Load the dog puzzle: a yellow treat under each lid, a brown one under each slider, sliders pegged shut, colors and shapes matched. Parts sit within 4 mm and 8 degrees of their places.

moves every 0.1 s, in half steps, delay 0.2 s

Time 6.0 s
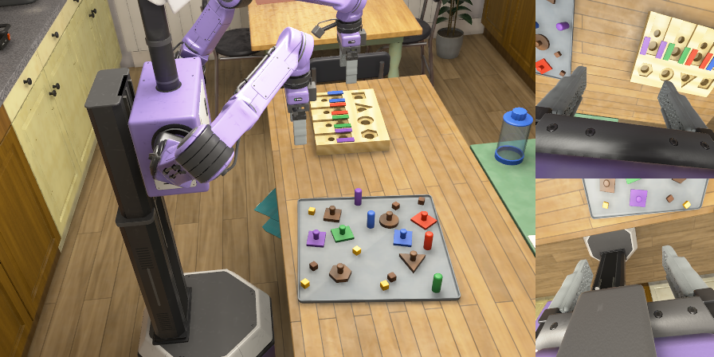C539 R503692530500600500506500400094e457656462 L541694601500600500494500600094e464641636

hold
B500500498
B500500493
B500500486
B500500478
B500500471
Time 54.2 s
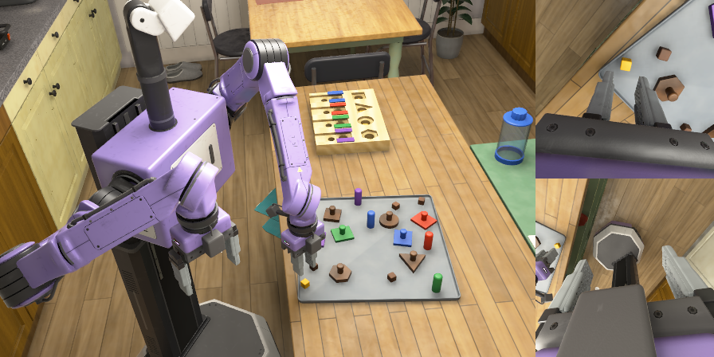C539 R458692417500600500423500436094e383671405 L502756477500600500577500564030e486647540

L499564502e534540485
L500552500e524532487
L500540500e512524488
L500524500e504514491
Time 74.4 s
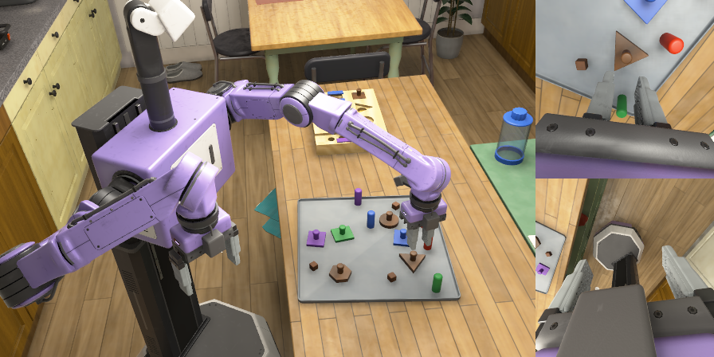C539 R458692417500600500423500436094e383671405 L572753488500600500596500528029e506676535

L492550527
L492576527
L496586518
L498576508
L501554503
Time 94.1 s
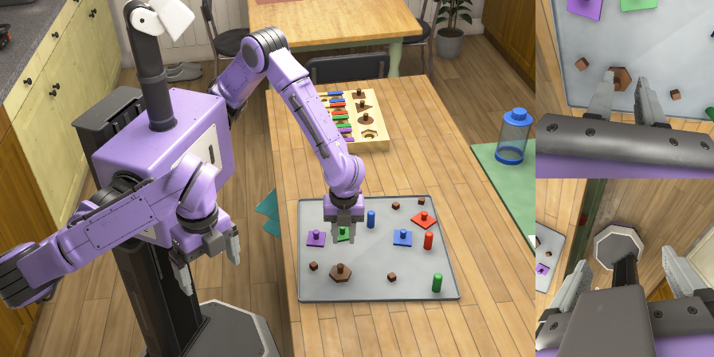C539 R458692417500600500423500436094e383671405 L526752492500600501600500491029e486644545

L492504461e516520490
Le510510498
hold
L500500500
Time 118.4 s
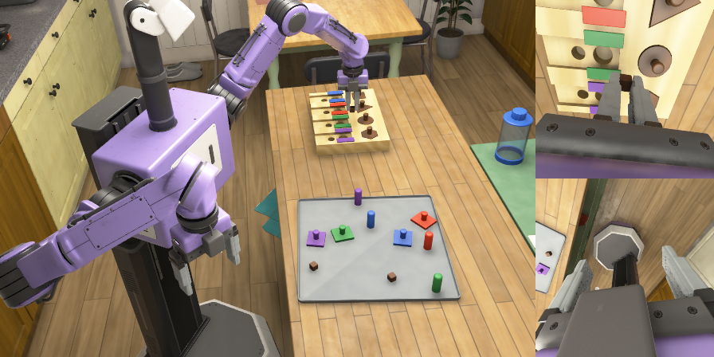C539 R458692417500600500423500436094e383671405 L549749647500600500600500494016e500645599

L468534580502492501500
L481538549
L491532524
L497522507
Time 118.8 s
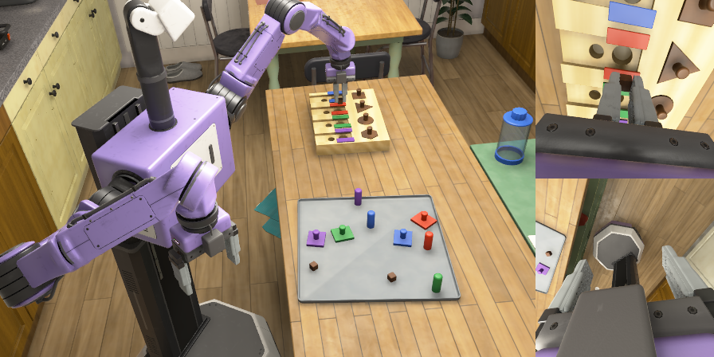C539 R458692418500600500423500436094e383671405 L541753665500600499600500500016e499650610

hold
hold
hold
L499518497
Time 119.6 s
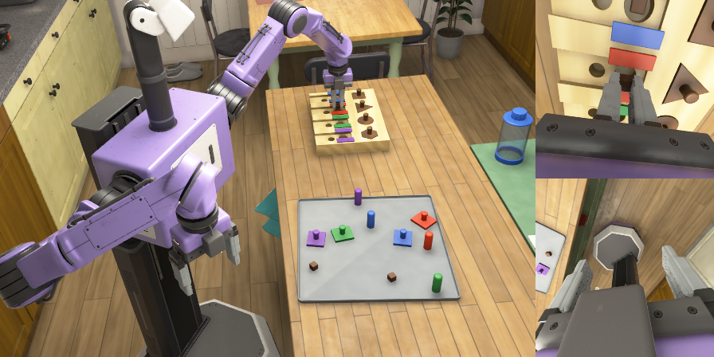C539 R458692417500600500423500436094e383671405 L540760668500600500600500501016e501653614

L500514500
hold
L500504500500500500505
hold
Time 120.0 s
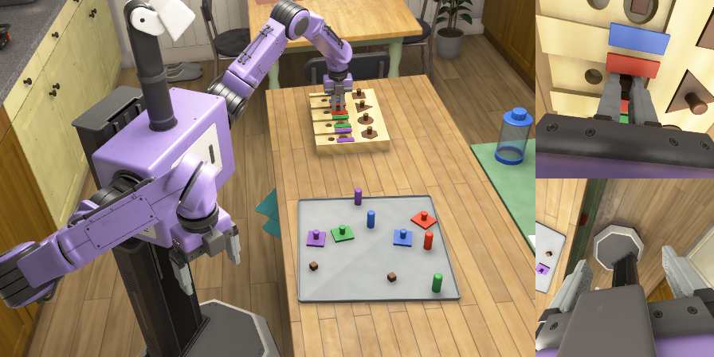C539 R458692418500600500423500436094e383671405 L540765668500600500600500501016e502656615

hold
hold
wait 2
L498478495
L497458483
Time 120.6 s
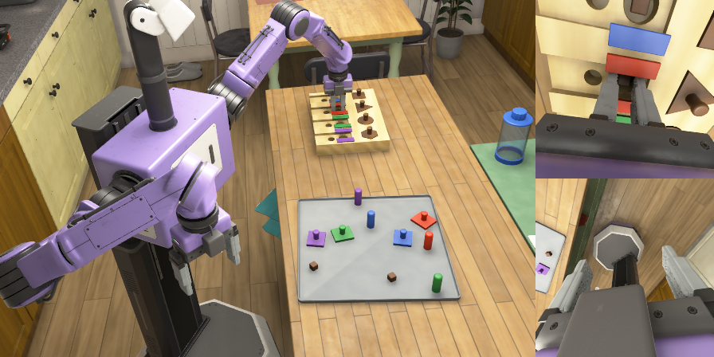C539 R458692417500600500423500436094e383671405 L540765668500600500600500501021e502656615

L494452448500504500500e488454452
L490462411500508500509e487446434
L489476379500514500500e484444422
L487486365500518500500e481446420
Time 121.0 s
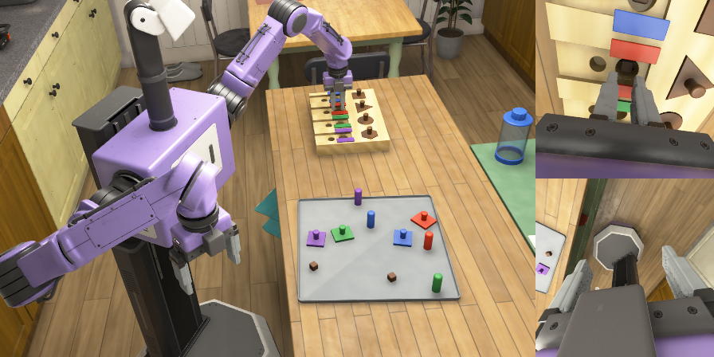C539 R458692418500600500423500436094e383671405 L539759663500600500600500500023e501652612

L485494360500520500500e477452423
L484496362500522500500e476458424
L482498361497522501500e474464425
L483498359497522501500
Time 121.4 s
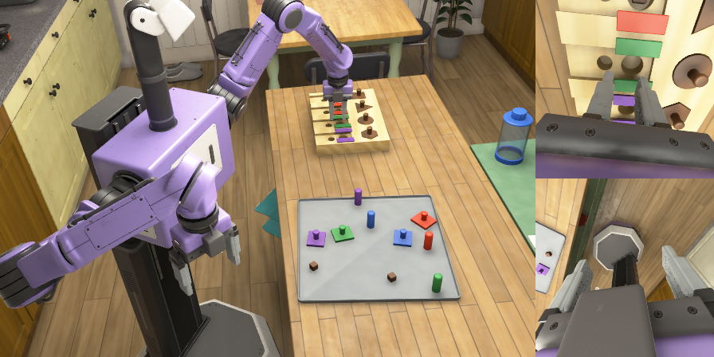C539 R458692417500600500423500436094e383671405 L537757641501600501600500490030e498643599

L483500359497522501500
L482500358500522500500
L481500360500522500500
L479500359500522500500e466482428
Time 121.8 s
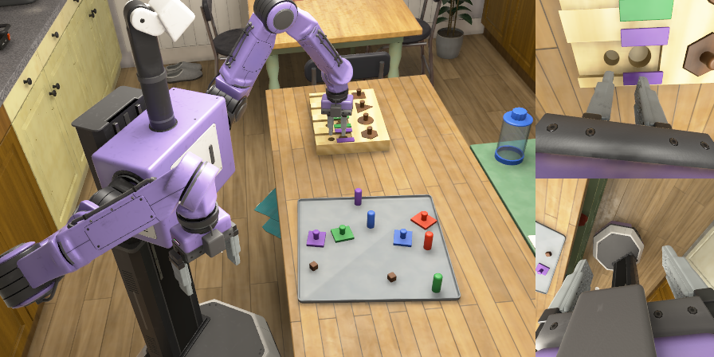C539 R458692417500600500423500436094e383671405 L535757617500600500597500478030e493637586

L478500361497522501500e465486430
L478500361497524501500
L478500361497522501500
L476498360497522501500
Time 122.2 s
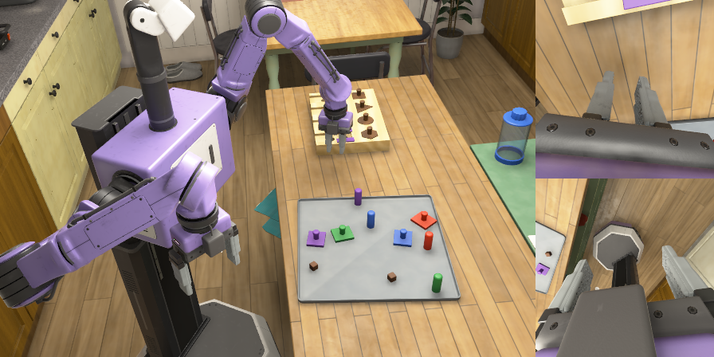C539 R458692417500600500423500436094e383671405 L531757594501600501594500465030e487634574

L474498359497522501500e457498437
L472498360497524501500
L472500360498524499500
L470500359497522501500
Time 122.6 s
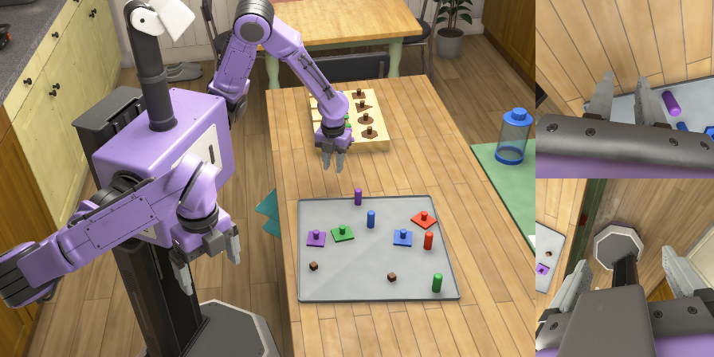C539 R458692418500600500423500436094e383671405 L527756571500600501588500453030e480633563

L470500359497522501500e474502472
L469498361497522501500e486500487
L470498359497522501500e499500497
L468498358497522501500e508504497
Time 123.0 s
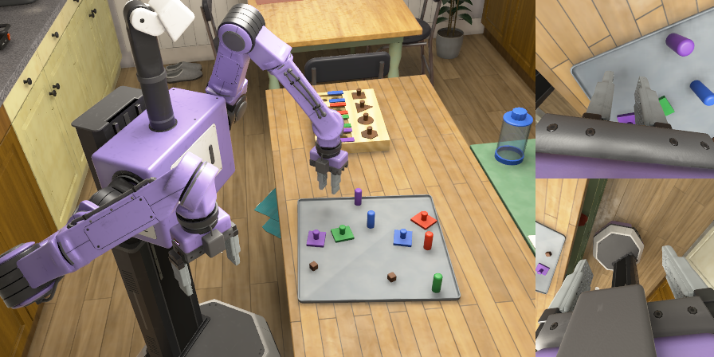C539 R458692417500600500423500436094e383671405 L522757548500600501581500442030e473634553

L466498357497522501500e514508493
L465496359497522501500e521512488
L464496358497522501500e527516484
L465496361498522499500e534522481
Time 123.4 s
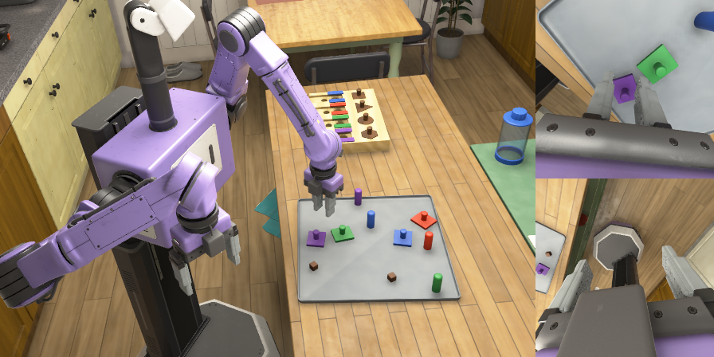C539 R458692417500600500423500436094e383671405 L517757525500600501573501432030e473634551

L467498369498522499500e537526478
L469498383498522499500e537526478
L476498406497518501500e535524483
L483498434497516501500e531520491
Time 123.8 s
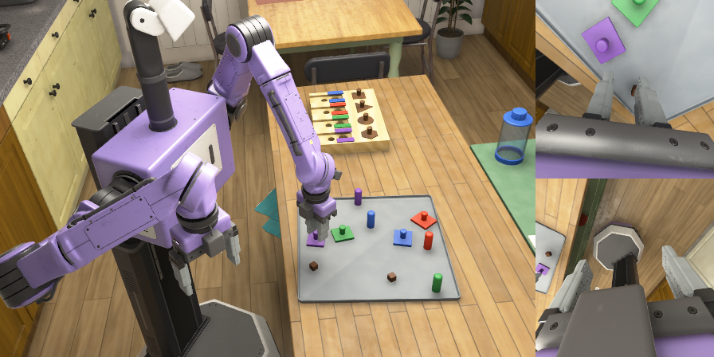C539 R458692417500600500423500436094e383671405 L511756503500600501564501423030e478638548

L491498463e521512497
hold
hold
hold
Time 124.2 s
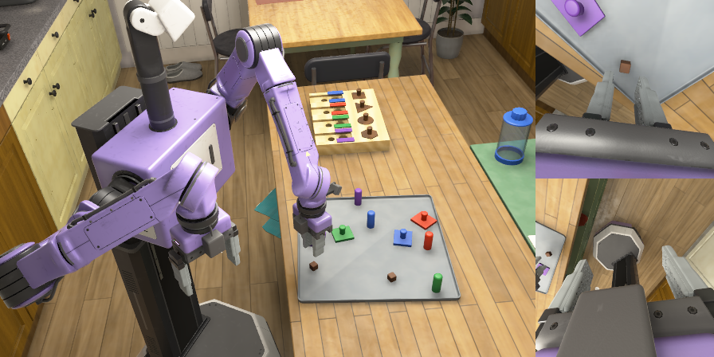C539 R458692417500600500423500436094e383671405 L508756492500600501557500418030e483641545

hold
L498524499
L498550499e520524481
L497566501500502500500e531534477
L500564500
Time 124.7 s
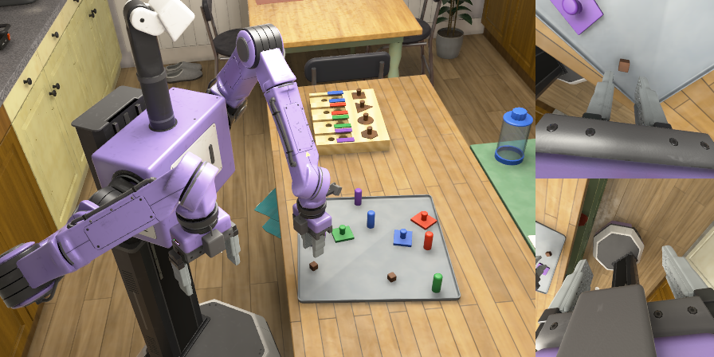C539 R458692417500600500423500436094e383671405 L508757491500600500557500418030e483642545

L500552500
L500538500
L499524502
L499514502
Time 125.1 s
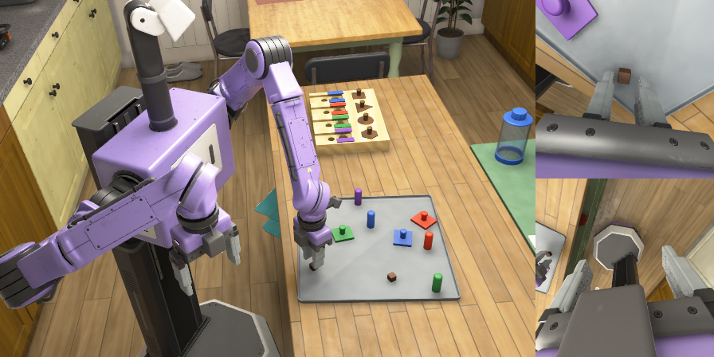C539 R458692417500600500423500436094e383671405 L508767491500600500556500417030e488647541

hold
hold
L500500500
L500500500500500500483
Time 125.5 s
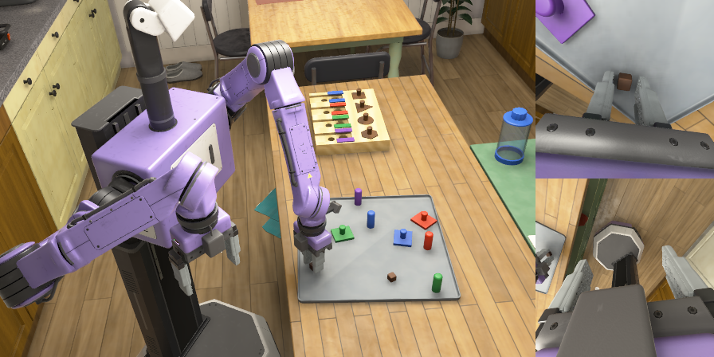C539 R458692417500600500423500436094e383671405 L508771492500600500556500417030e489649539

hold
hold
hold
hold
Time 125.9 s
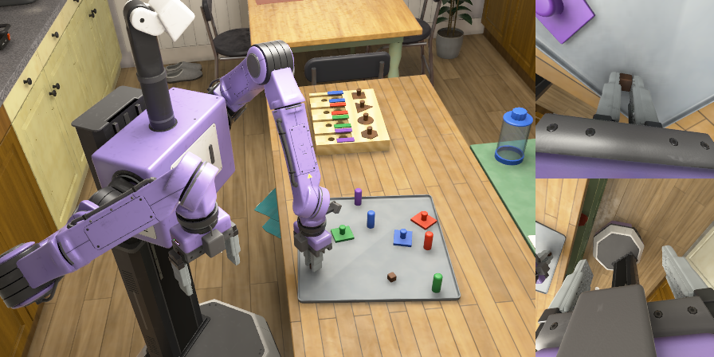C539 R458692417500600500423500436094e383671405 L508771492500600500556500417016e489649539

hold
L501476503500496500500
L504452511500490500500
L511428536500484500500
L519424567500480500500
L528434598500478500500
L535452617500476500500
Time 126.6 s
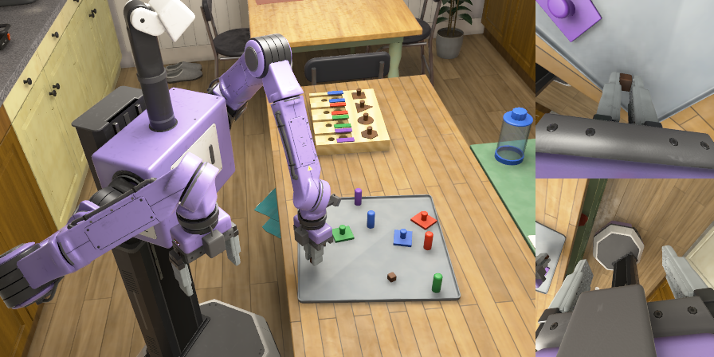C539 R458692417500600500423500436094e383671405 L508764493500600500560500420016e487645543

L540470630500476500500
L540484634500476500500
L539492636502476501500
L538496638502476501500
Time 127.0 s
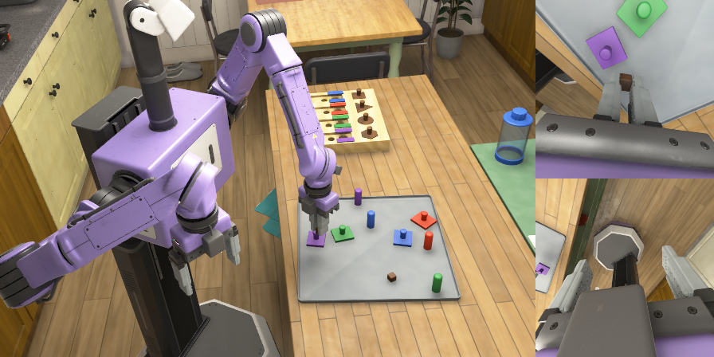C539 R458692417500600500423500436094e383671405 L514755511501600499570499429016e485636558

L537498640502476501500
L537500640502476501500
L535500641502476501500e489492570
L535500641502476501500
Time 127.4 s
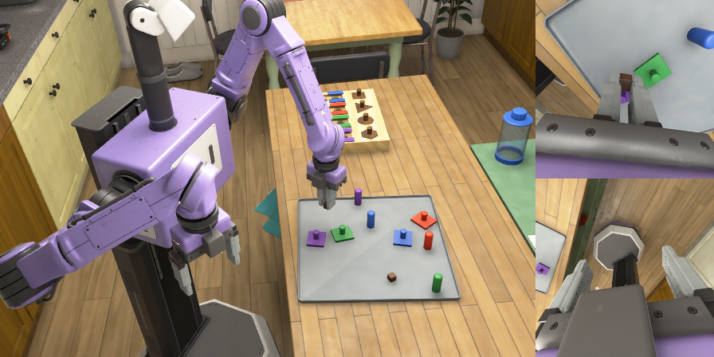C539 R458692417500600500423500436094e383671405 L520754534500600499579499439016e485633573

L532500642501476498500
L532500642501476498500
L529500643503476499500e485500550
L529500643502476501500e488498525
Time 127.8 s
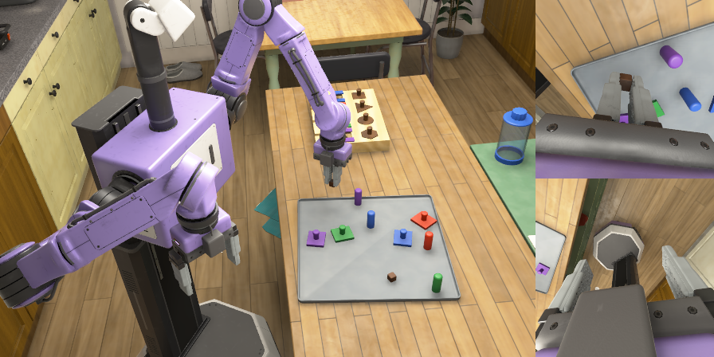C539 R458692417500600500423500436094e383671405 L526753557500600499587500451016e484632586

L527498642503476499500e491498509
L527498644503476499500e497500507
L525498643503476499500e503504517
L523498646503474499500e508510526
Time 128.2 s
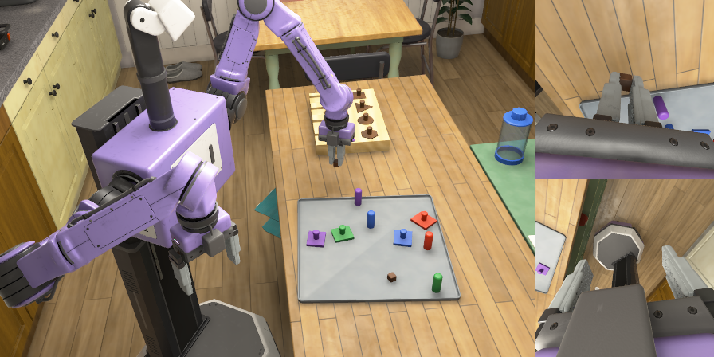C539 R458692418500600500423500436094e383671405 L531754580500600499593500463016e481632593

L521498645502474501500e514512527
L520498647502476501500e523516518
L519500646502476501500e533518509
L517500646503476499500e542522505
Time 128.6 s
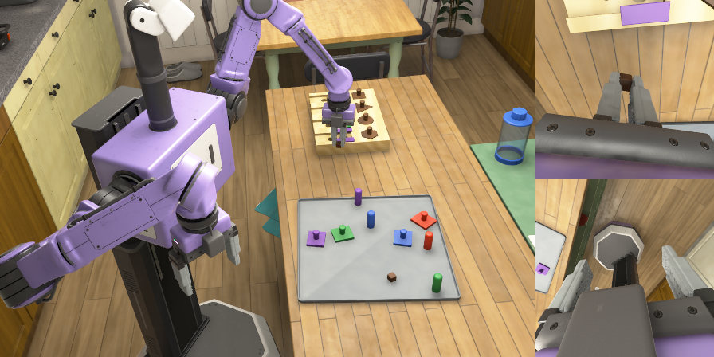C539 R458692417500600500423500436094e383671405 L535753604500600499597500477016e482633598

L516500643503476499500e549528504
L517502637503476499500e556534504
L515506622503480499500e550536511
L512510599503484499500e541534522
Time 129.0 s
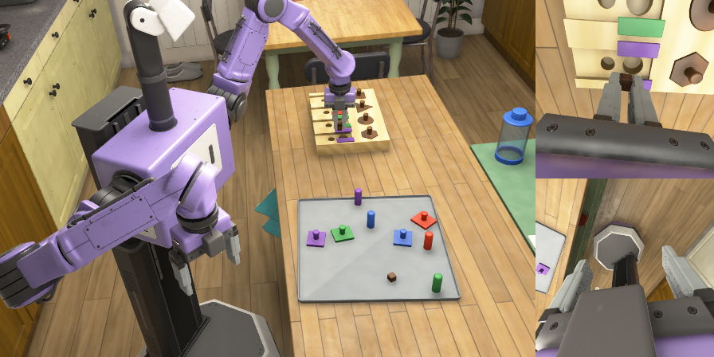C539 R458692417500600500423500436094e383671405 L538753627500600499600500491016e488637600

L506516565
L502522532
L499518511
hold
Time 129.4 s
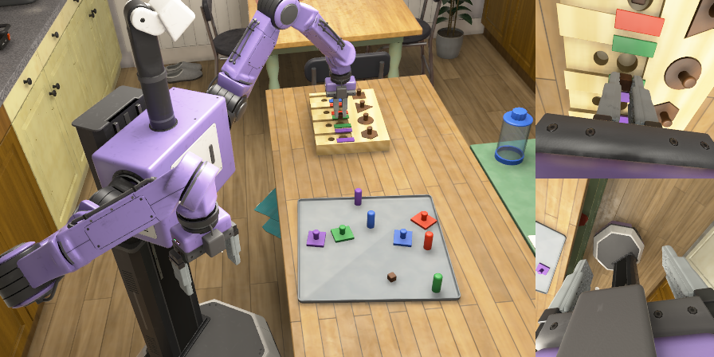C539 R458692418500600500423500436094e383671405 L540755645500600499600500501016e495643603

hold
hold
L500500500
hold
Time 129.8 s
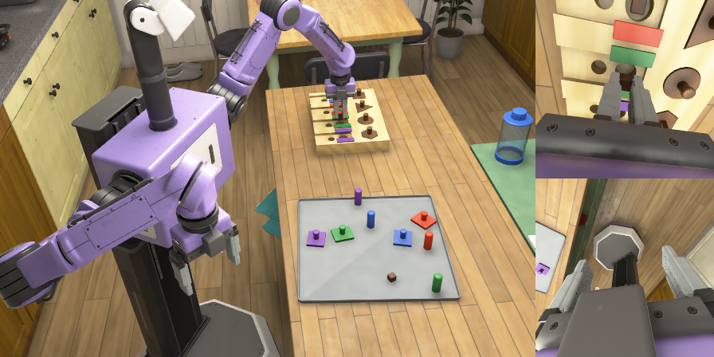C539 R458692417500600500423500436094e383671405 L540757646500600500600500501016e496644604

L502510501
L502528501
L502540501
L502540501
L500530500
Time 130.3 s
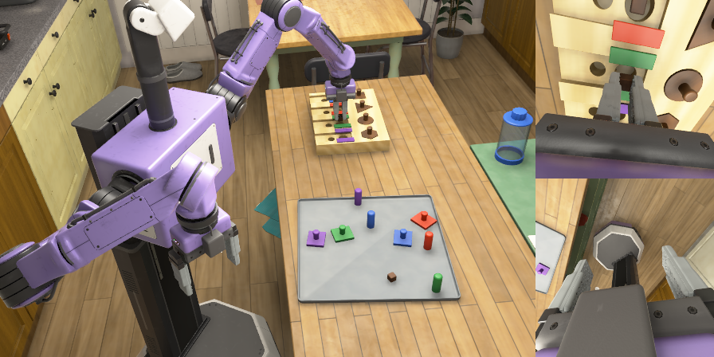C539 R458692417500600500423500436094e383671405 L540760646500600500600500501016e497645605

L501518498
L499508497
L498504499
L500502500500500500505
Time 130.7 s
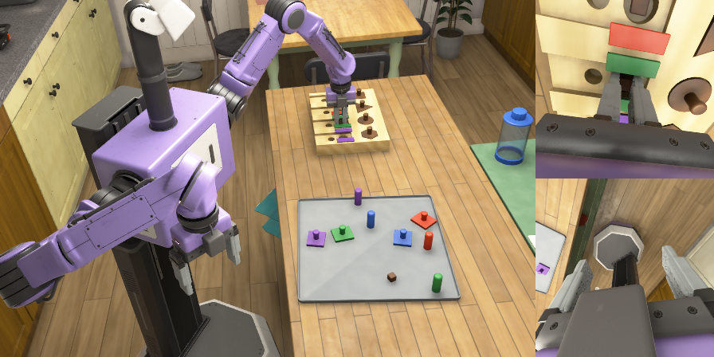C539 R458692418500600500423500436094e383671405 L540765647500600500600500502016e499648607

hold
hold
hold
hold
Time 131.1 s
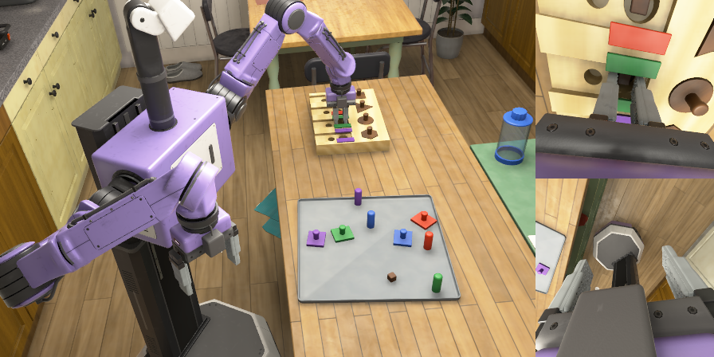C539 R458692418500600500423500436094e383671405 L540765646500600500600500501021e499648607

hold
L499476497
L500456487
L503446453500498500500
L506452414500496500509
L511466381500492500500e490466413
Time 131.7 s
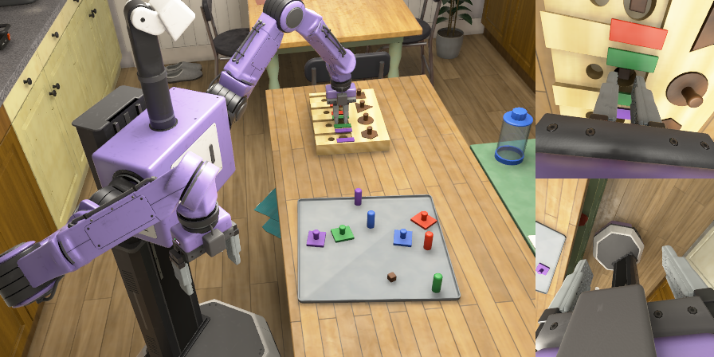C539 R458692418500600500423500436094e383671405 L540761645500600500600500502021e498646606

L513480366500490500500
L514490360499490502500
L512496359499490502500
L512498359499490502500
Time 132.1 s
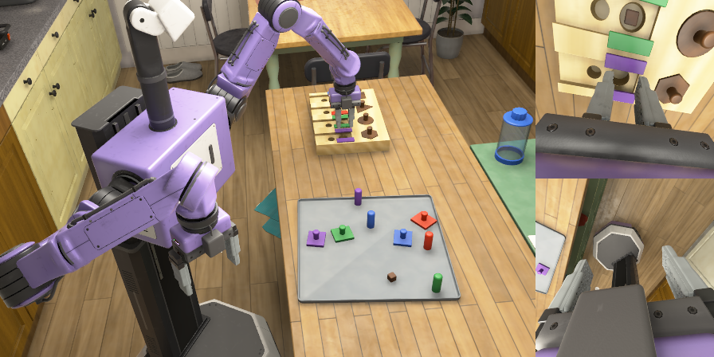C539 R458692417500600500423500436094e383671405 L542755626501600500600499506030e496640593

L510500358500490500500
L513500358498490499500e489498413
L513502358498490499500
L513500358497490501500
